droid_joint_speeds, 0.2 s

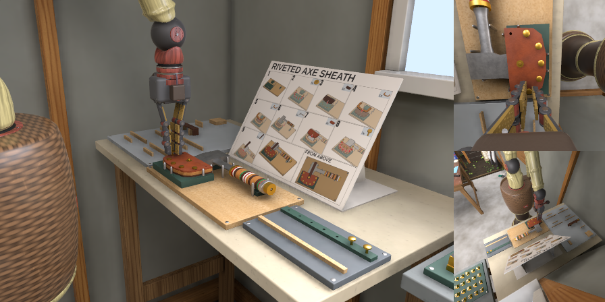R joints 0 8 41 107 1 24 93, 462 3 57, -1 0 -100, -100 6 1, 10. Torso joints 284. Base. Camera -28 -859 371, 58 75 -32, 79 -61 0

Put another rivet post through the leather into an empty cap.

[0.00, 0.02, 0.01, -0.01, 0.00, -0.01, 0.00, 0.94, 0.000, 0.000, 0.000, 0.00]
